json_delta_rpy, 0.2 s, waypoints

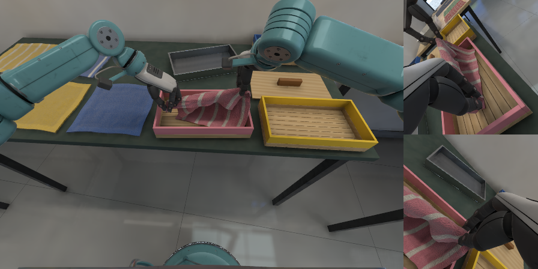R 570 -114 147, 0 0 -100, 100 0 0, 1, tips 16 36 126, 22 53 126, 4 50 126. L 555 106 88, 0 0 -100, -3 100 0, 0, tips 15 -39 125, 22 -52 126, 4 -55 124. Base. Head 0 55. Camera 184 0 468, 57 0 -82, 0 -100 0

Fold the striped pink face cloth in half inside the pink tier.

{"right": {"position": {"x": -2.6, "y": 1.6, "z": 7.5}, "rotation": {"roll": 0.0, "pitch": 0.0, "yaw": -0.1}, "grip": 0.00, "thumb": {"thumb_x": 1.2, "thumb_y": 23.9, "thumb_z": -9.0}, "index": {"index_x": -1.5, "index_y": -12.7, "index_z": -5.4}, "middle": {"middle_x": 0.0, "middle_y": -6.9, "middle_z": -3.9}}, "left": {"position": {"x": 0.1, "y": -1.2, "z": 19.7}, "rotation": {"roll": -0.2, "pitch": 0.0, "yaw": 0.1}, "thumb": {"thumb_x": 3.8, "thumb_y": -33.0, "thumb_z": -15.9}, "index": {"index_x": -2.8, "index_y": 22.5, "index_z": -11.1}, "middle": {"middle_x": 0.2, "middle_y": 8.0, "middle_z": -3.9}}}
